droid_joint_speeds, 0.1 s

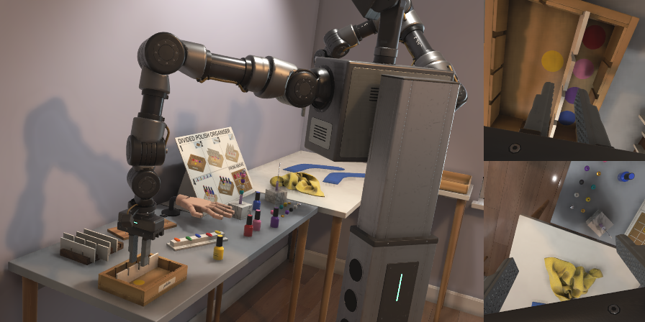R joints 136 2 -137 100 -38 38 -158, 515 -82 387, 0 0 -100, 26 97 0, 110. L joints -1 103 -100 102 11 1 41, 21 669 62, 0 0 -100, 73 68 0, 24. Torso joints 778. Base. Camera -1186 908 628, 90 -37 -23, -35 -93 10

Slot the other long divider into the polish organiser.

[0.00, -0.01, 0.00, -0.01, 0.00, 0.01, 0.00, 0.00, 0.08, 0.16, 0.11, 0.02, -0.19, 0.14, 0.64, 0.78, -0.001, 0.000, 0.000, 0.00]
